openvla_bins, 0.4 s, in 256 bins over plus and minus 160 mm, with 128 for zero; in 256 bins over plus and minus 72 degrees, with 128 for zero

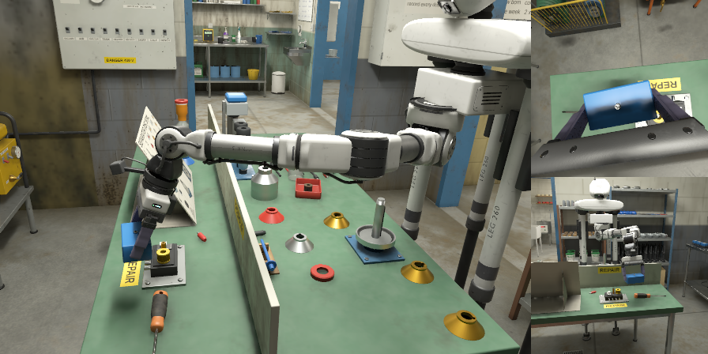R -271 129 853, -42 88 21, -33 -36 87, 100. Base. Camera 608, 3 -92 -38

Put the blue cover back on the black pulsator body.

167 105 201 129 138 130 226 128 128 128
